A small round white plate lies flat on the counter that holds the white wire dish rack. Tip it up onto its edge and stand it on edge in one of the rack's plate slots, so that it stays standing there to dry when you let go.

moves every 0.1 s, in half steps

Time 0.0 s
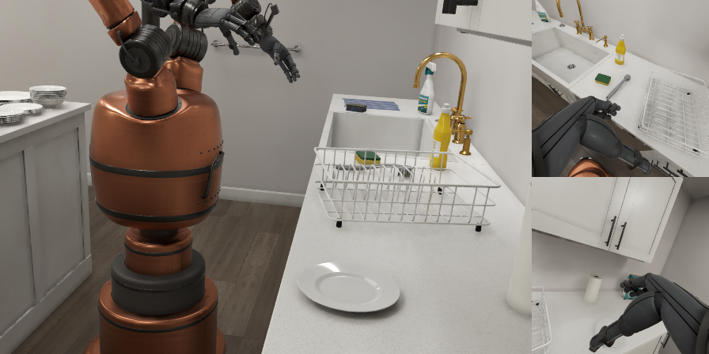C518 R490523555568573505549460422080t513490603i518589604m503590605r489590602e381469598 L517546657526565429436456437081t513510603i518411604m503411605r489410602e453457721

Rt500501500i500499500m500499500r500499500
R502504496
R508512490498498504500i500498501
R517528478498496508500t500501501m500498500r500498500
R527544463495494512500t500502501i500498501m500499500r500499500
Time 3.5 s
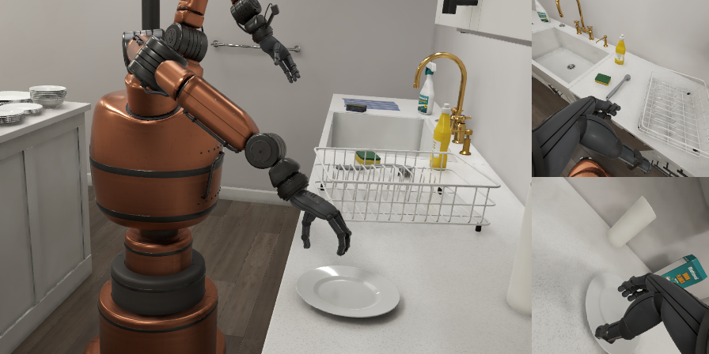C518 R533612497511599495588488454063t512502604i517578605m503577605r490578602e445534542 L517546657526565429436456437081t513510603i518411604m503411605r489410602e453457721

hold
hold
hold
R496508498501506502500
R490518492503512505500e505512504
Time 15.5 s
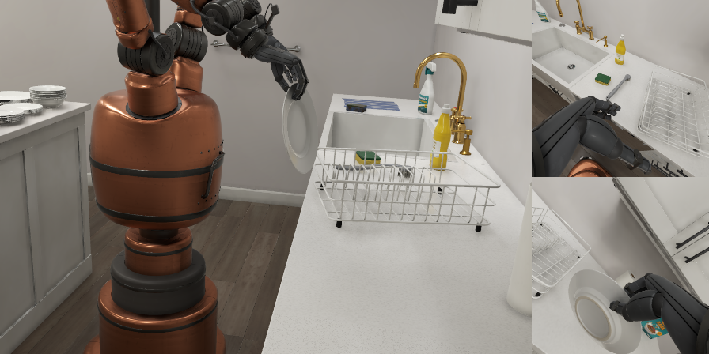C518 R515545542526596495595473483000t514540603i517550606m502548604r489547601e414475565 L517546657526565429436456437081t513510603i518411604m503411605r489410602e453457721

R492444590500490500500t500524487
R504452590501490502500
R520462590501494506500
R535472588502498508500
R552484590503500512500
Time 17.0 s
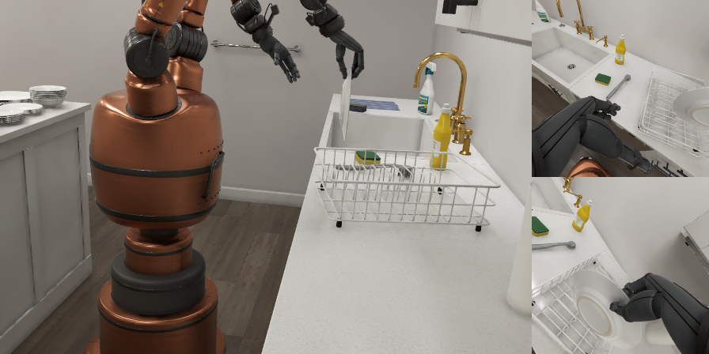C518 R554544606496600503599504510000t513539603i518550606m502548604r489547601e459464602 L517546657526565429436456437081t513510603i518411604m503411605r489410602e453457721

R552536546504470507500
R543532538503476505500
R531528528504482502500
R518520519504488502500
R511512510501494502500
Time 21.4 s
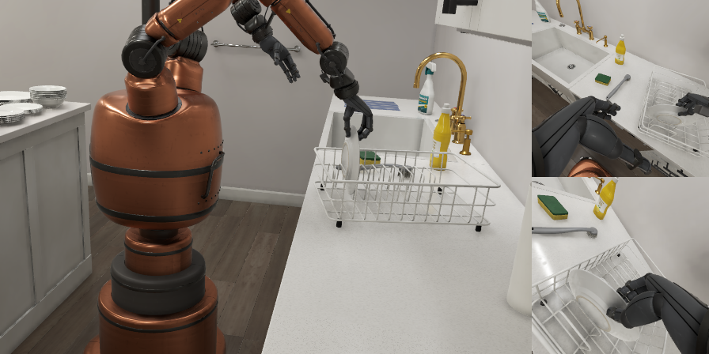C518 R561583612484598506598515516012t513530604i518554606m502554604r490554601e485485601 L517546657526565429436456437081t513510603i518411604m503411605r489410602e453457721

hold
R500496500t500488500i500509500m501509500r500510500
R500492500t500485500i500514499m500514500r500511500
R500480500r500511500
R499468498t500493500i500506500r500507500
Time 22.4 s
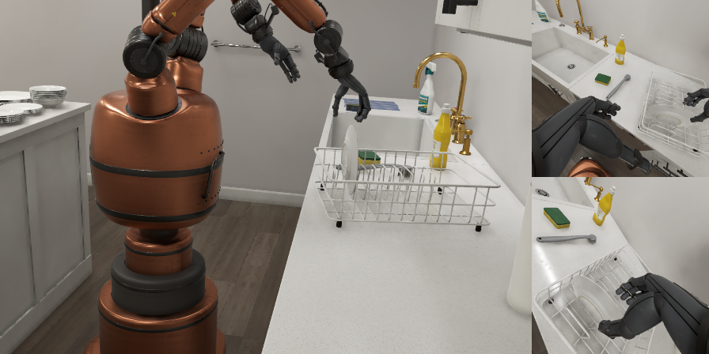C518 R555568612484599506598515516048t513509604i518570605m503570605r490570602e475475602 L517546657526565429436456437081t513510603i518411604m503411605r489410602e453457721

R443462501
R453472502
R466480501
R481490499500500500500
R494496501
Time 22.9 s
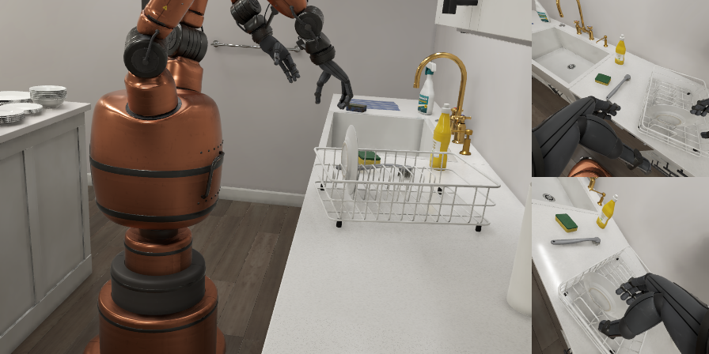C518 R544562612484599506598515516048t513509604i518570605m503570605r490570602e465468601 L517546657526565429436456437081t513510603i518411604m503411605r489410602e453457721

hold
hold
hold
hold
hold
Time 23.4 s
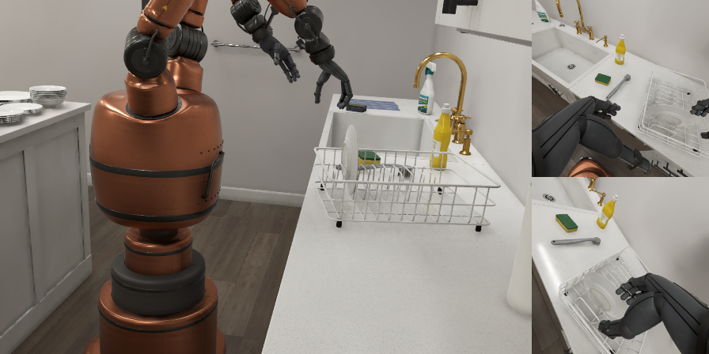C518 R544562613484599506598515516048t513509604i518570605m503570605r490570602e465468601 L517546657526565429436456437081t513510603i518411604m503411605r489410602e453457721

hold
hold
hold
hold
hold
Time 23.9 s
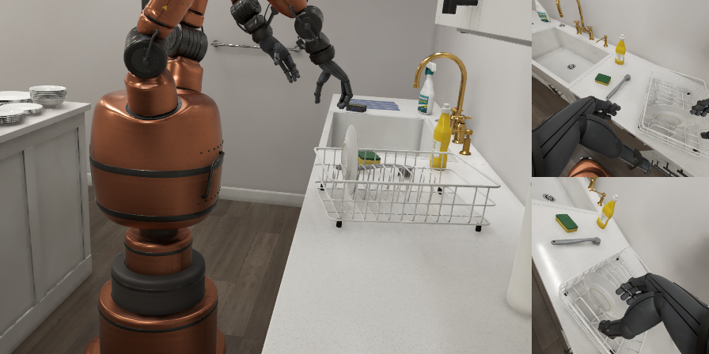C518 R544562613484599506598515516048t513509604i518570605m503570605r490570602e465468601 L517546657526565429436456437081t513510603i518411604m503411605r489410602e453457721

done
